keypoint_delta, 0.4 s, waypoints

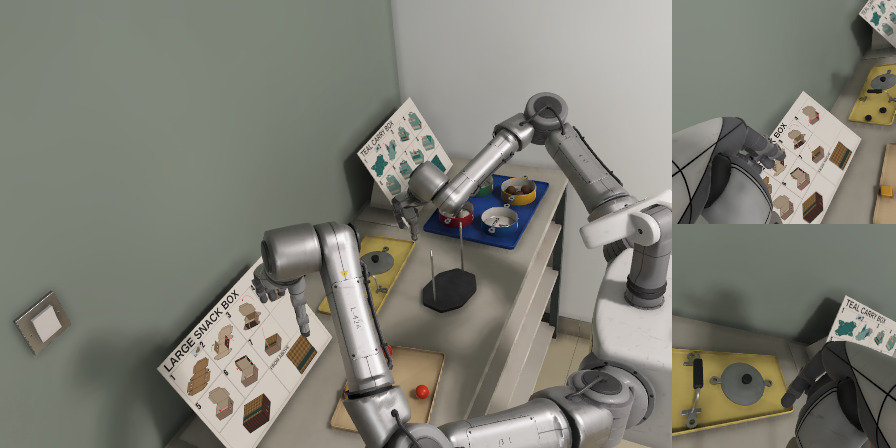R 42 988 1364, 0 100 0, -41 0 91, 31, tips 13 18 134, 16 83 135, 7 47 80, -10 44 72. L -195 744 829, 0 100 1, 53 0 -85, 104, tips 9 10 133, 25 -112 135, 6 -113 135, -11 -113 131. Base. Camera 1995, -9 56 82, 99 15 0

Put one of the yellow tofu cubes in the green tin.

R441534367510499511490500488t500500500i500500500m500500499r500500500 L500500500 B500500500
